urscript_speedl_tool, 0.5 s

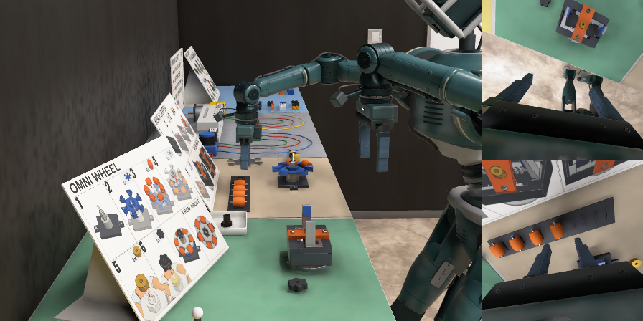R 4 521 1998, -4 100 0, 11 0 99, 46. L 269 366 1423, 0 100 0, -12 0 99, 110. Base. Camera 1454, 0 25 97, 100 2 0

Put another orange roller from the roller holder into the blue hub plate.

speedl(in_tool([0.024, -0.013, 0.025, 0.01, 0.01, -0.14]), a=5) # right
rq_move(148) # right
speedl(in_tool([0.000, 0.000, 0.000, 0.00, 0.00, 0.00]), a=5) # left
rq_move(0) # left
set_base([0.000, 0.000, 0.000])
